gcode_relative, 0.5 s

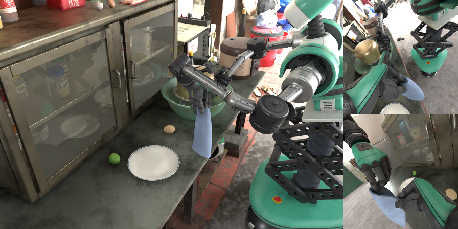R 438 358 203, -45 79 -42, 87 50 -1, 0, tips 16 37 126, 22 51 126, 4 49 127, -13 47 121, -28 49 109. L 420 416 262, -27 16 -95, -4 98 18, 0, tips 17 -39 125, 22 -54 126, 4 -47 125, -12 -47 122, -27 -49 109. Camera 68 1288 841, 41 -73 -54, -87 -49 0

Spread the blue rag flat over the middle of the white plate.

T1 G91 G1 X-20.4 Y2.4 Z3.7 A-4.5 B-2.1 C-3.8 S0.0
T2 G91 G1 X-16.6 Y15.2 Z-10.6 A-1.2 B-1.0 C18.0 S0.0
